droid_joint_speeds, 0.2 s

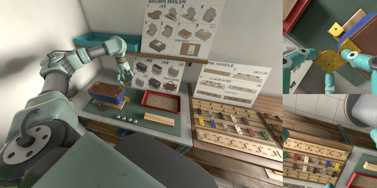R joints 112 72 -81 127 -120 140 95, 329 -348 1117, 0 0 -100, 0 100 0, 142, tips 0 -82 147, 71 41 147, -71 41 147. L joints 88 64 -82 96 128 -115 68, 491 404 989, 4 -2 -100, -100 4 -4, 48, tips 0 31 146, 28 -16 146, -28 -16 146. Torso joints 371. Base. Camera 95 40 1406, 59 35 -72, 50 -86 0

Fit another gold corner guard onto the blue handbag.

[0.00, 0.00, 0.00, -0.01, 0.00, 0.00, -0.01, 0.00, 0.000, 0.000, 0.000, 0.000, 0.000, 0.000, 0.000, 0.000, 0.000, -0.24, 0.48, 0.29, 0.23, -0.01, 0.03, -1.47, 0.77, 0.000, 0.000, 0.000, 0.000, 0.000, 0.000, 0.000, 0.000, 0.000, 0.000, 0.000, 0.000, 0.00]
